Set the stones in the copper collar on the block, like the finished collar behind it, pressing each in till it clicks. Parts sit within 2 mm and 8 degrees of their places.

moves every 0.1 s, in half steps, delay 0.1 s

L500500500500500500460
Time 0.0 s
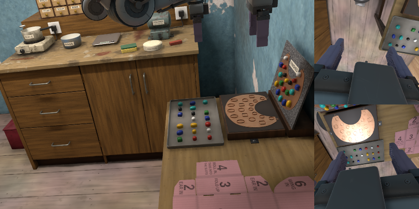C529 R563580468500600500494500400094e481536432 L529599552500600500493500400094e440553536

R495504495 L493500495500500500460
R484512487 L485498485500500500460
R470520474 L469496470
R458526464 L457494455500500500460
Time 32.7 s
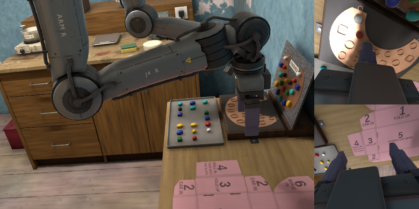C529 R541608407500600500494500400094e453567390 L566644492501600499519499402000e480567514

L485488493502502502500
L472484487500506500500
L451488477500508500500
L434494470500510500500
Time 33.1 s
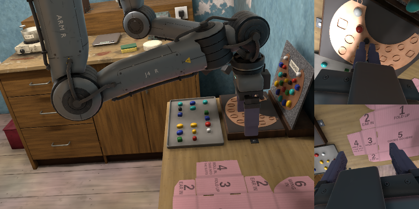C529 R541607407500600500494500400094e453567390 L562642491500600500517500401016e477567514

L421498463500512500500
L414500462500512500500
L410504461500510500500
L410506459500512500500
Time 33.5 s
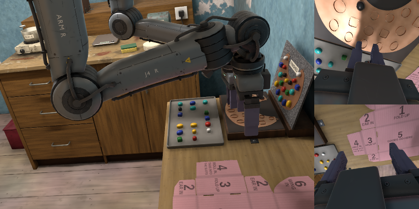C529 R541607407500600500494500400094e453567390 L546641483500600500509500400022e464568519

L412508459498512500500
L414510460498512500500
L421514465500510502500
L432516469500510502500
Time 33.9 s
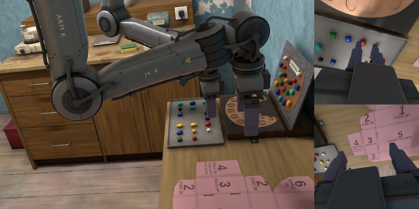C529 R541607407500600500494500400094e453567390 L526642474500600500500500400022e454566526

L447518476500508500500
L462520483500506500500
L479516490500504500500
L492510497
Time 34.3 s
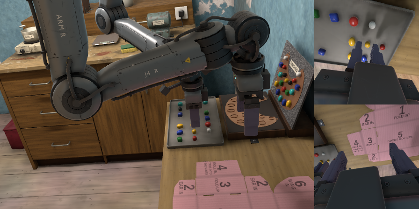C529 R541607407500600500494500400094e453567390 L514646469500600500494500400022e453565530

hold
hold
hold
L500510500
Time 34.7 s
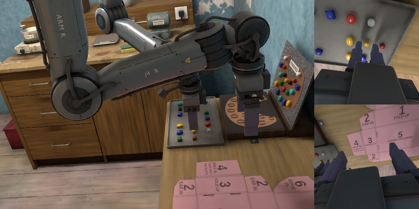C529 R541607407500600500494500400094e453567390 L513647468500600500493500400022e453565530

L500518500
L500520500
L502518500
L502514500
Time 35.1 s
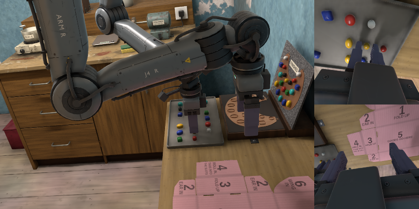C529 R541607407500600500494500400094e453567390 L513652469500600500493500400022e453565529

L500508500
hold
hold
L500500500500500500478
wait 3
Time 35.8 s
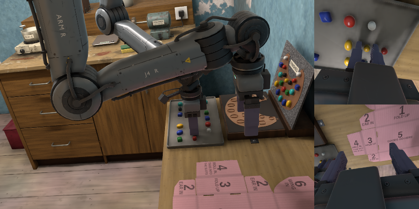C529 R541607407500600500494500400094e453567390 L513653469500600500493500400022e453565528

hold
hold
L500498500
L500488500
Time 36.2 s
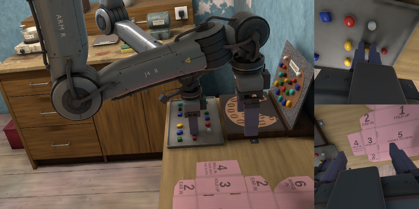C529 R541607407500600500494500400094e453567390 L513653469500600500493500400013e453565528

L502478500
L517466505
L539460511
L567464523
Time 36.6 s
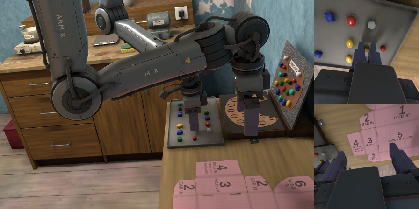C529 R541608407500600500494500400094e453567390 L514648469500600500493500400013e453565529

L586472528
L596480530
L598486530
L598490532
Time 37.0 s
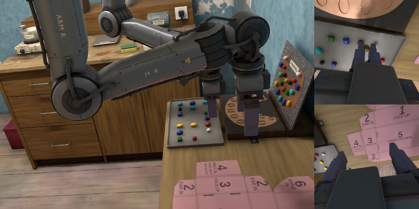C529 R541607407500600500494500400094e453567390 L532642475500600500493500400013e458567523

L596494532
L588498529
L577502524
L560504519
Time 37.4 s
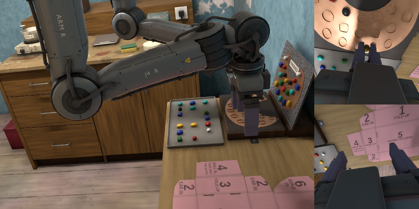C529 R541607407500600500494500400094e453567390 L553640481500600500493500400013e471568516

L544506514
L527506509
L513504505
L504504503
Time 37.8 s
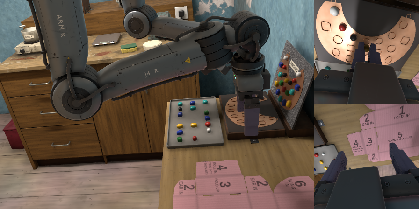C529 R541607407500600500494500400094e453567390 L563641485500600500493500400013e480567514

L500502500
hold
hold
L500506500
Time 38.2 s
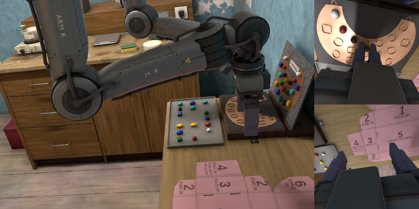C529 R541607407500600500494500400094e453567390 L564642485500600500493500400013e480567514

L500514500
L500514500
L500512498
L502510498
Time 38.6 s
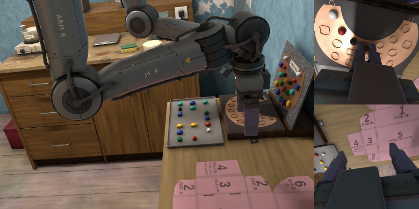C529 R541607407500600500494500400094e453567390 L563644485500600500493500400013e481567514

L502508500500500500510
L500504500500500500506
hold
hold
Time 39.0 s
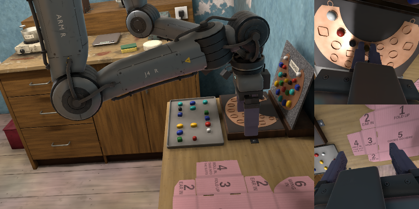C529 R541607407500600500494500400094e453567390 L564646485500600500493500400014e481567514

L500500500
L502492500
L500484500
L500486500
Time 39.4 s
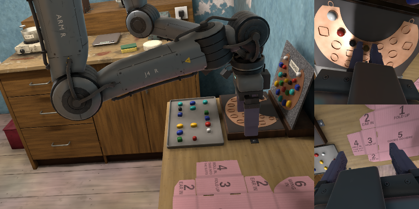C529 R541607407500600500494500400094e453567390 L564644485500600500493500400019e481567514

L500490500
hold
hold
L498500502500500500482
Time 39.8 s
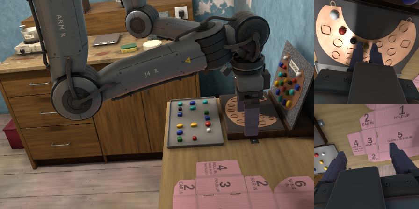C529 R541607407500600500494500400094e453567390 L564643484500600500493500400019e481567514

hold
L500500500
hold
hold
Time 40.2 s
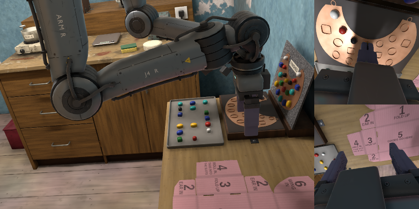C529 R541607407500600500494500400094e453567390 L564643485500600500493500400000e480567514

hold
L500502500
L500506500
L498512500
L496518501
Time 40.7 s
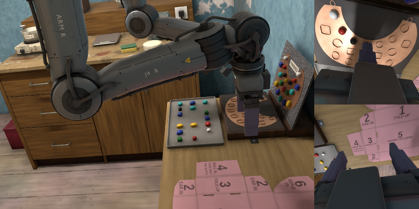C529 R541607407500600500494500400094e453567390 L564643485500600500493500400000e480567514

L491526502
L489532504
L487538504
L485540503
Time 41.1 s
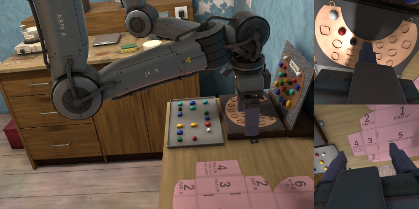C529 R541608407500600500494500400094e453567390 L564644485501600500493500400000e480567514

hold
hold
L491516502
L496496501500500502522
L483488505
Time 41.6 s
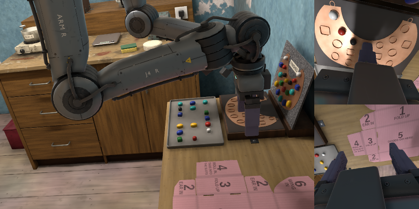C529 R541608407500600500494500400094e453567390 L564644485501600500493500400000e480567514

L467484512
L443488524
L425494529
L410498534
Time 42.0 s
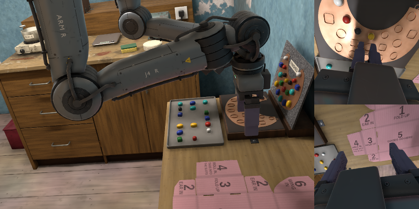C529 R541607407500600500494500400094e453567390 L556641487500600500493500400021e472568516

L401500539
L397504540
L399506538
L399508538
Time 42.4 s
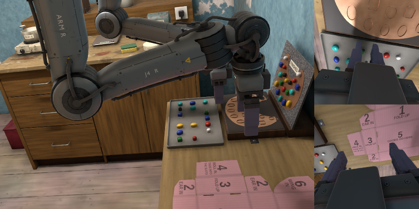C529 R541607407500600500494500400094e453567391 L535641496500600500493500400022e451566523

L401512539
L408514534e427464533
L423516531e443466532
L441518524e458474521
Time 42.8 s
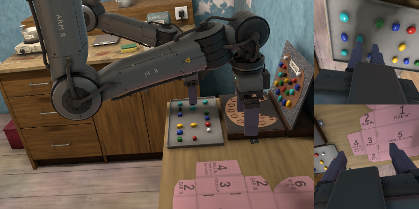C529 R541607407500600500494500400094e453567390 L512643505500600500493500400022e429556531

L456520516e472482511
L476516508e487490506
L491510504e497498504
L498506502e500500502
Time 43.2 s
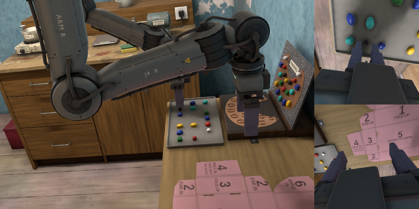C529 R541607407500600500494500400094e453567390 L504647508500600500493500400022e425554533

hold
hold
hold
L500508500
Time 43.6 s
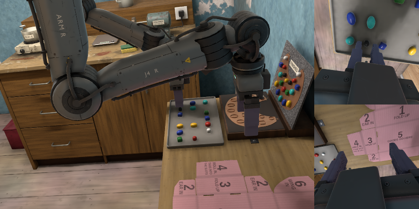C529 R541607407500600500494500400094e453567390 L503648508500600500493500400022e425554533

L500518500
L500520500
L502518500
L500514500
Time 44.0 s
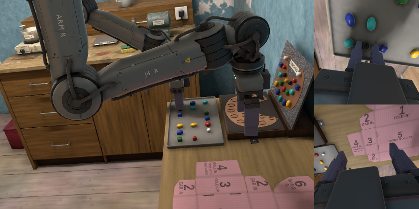C529 R541607407500600500494500400094e453567390 L503651508500600500493500400022e426554533

L500510500
hold
hold
L500500500500500500478
hold
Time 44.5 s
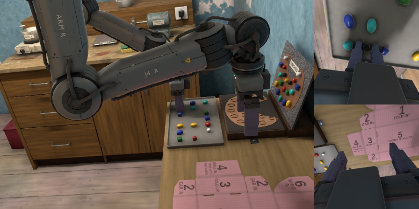C529 R541607407500600500494500400094e453567390 L503653508500600500493500400022e427555533

hold
hold
L500498500
L500488500
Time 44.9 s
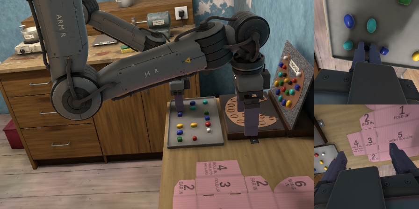C529 R541607407500600500494500400094e453567390 L503653508500600500493500400013e427555533

L504476499
L520466490
L543462477
L569466466
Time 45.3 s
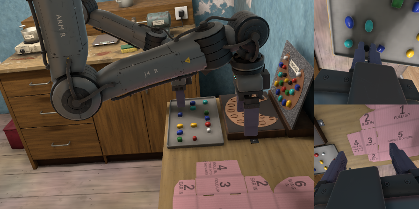C529 R541608407500600500494500400094e453567390 L506647507500600500493500400013e427555533

L587474457
L594480452
L597486451
L597490451
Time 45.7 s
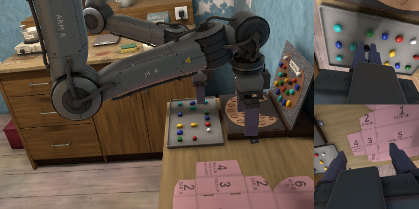C529 R541607407500600500494500400094e453567390 L528641496500600500493500400013e446564526

L596492453
L596496453
L596498453
L588498455
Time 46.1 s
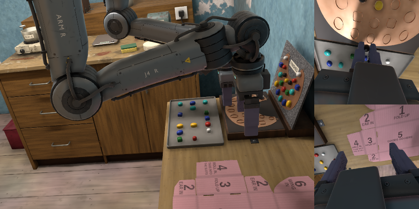C529 R541607407500600500494500400094e453567390 L547640486500600500493500400013e461567520

L574502463
L558504470
L545506478
L527506487
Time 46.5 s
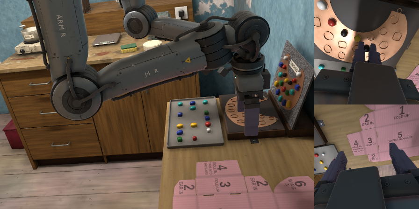C529 R541607407500600500494500400094e453567390 L562641478500600500493500400013e479567513

L513504494
hold
hold
hold
L498508500
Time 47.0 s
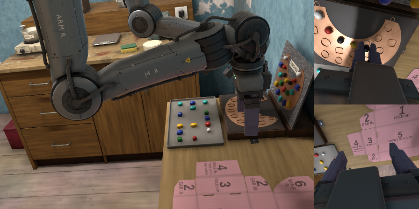C529 R541607407500600500494500400094e453567390 L565642477500600500493500400013e483566511

L498516500
L500516500
L502512500
L500510500
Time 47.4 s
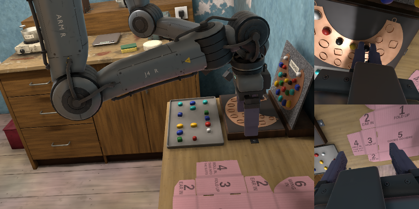C529 R541607407500600500494500400094e453567390 L565644477500600500493500400013e484566511

L500506500500500500510
L500504500500500500506
hold
hold
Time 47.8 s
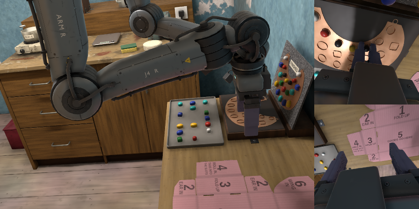C529 R541607407500600500494500400094e453567390 L565646477500600500493500400018e484566511

hold
hold
L498498500
L498492500
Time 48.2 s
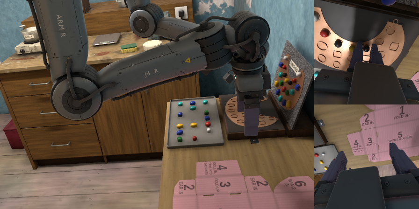C529 R541607407500600500494500400094e453567390 L565646477500600500493500400019e484566511

L500486500
L502486500
L504490501
L502494500
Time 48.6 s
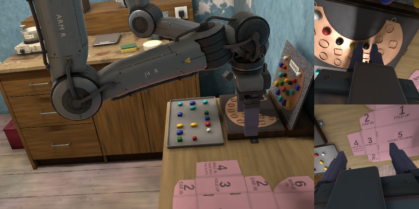C529 R541607407500600500494500400094e453567390 L565643477500600500493500400019e484566511

hold
hold
L500500500500500500482
hold
hold
